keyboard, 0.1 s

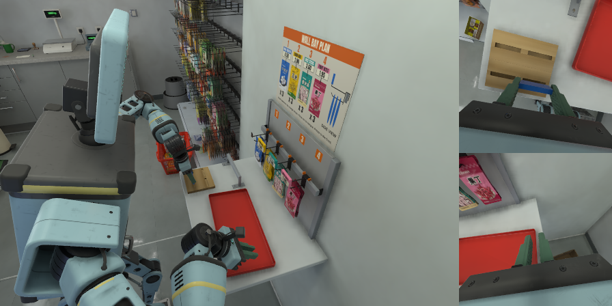R 68 703 429, 73 64 23, 31 -1 -95, 14. L -186 800 892, 27 96 8, 30 0 -95, 59. Base. Camera 1674, 0 59 80, 100 0 0

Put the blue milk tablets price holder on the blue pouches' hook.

L> d4 r24 x10
